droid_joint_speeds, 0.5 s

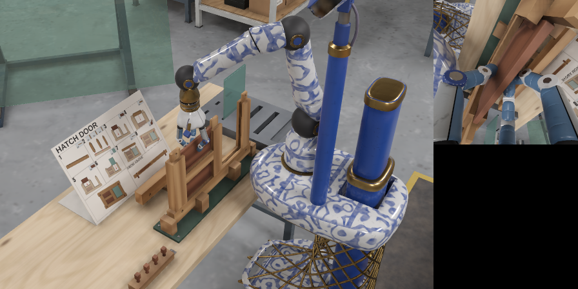R joints -65 9 -23 110 3 64 43, 353 262 225, -3 -2 -100, 100 -4 -3, 12, tips 0 -21 146, 6 9 142, -6 9 142. Torso joints 512. Base. Camera -423 1317 1286, 42 -65 -63, -84 -54 0

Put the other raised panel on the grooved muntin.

[0.00, 0.01, 0.00, 0.00, 0.00, -0.01, 0.00, 0.86, 0.000, -0.053, 0.023, 0.030, 0.030, 0.021, -0.030, 0.030, 0.021, 0.000, 0.000, 0.000, 0.000]
